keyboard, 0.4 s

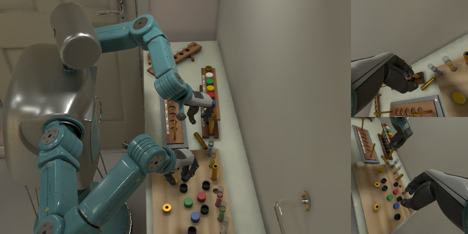R 13 863 612, 0 100 0, 80 0 60, 24, tips 15 27 124, 21 66 126, 4 67 126. L 83 911 880, -2 99 10, -90 2 -43, 25, tips 15 -27 125, 21 -66 125, 4 -66 125. Base. Camera 1066, 0 72 70, 100 0 0

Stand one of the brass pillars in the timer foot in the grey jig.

L> d10 f54 w2 x1
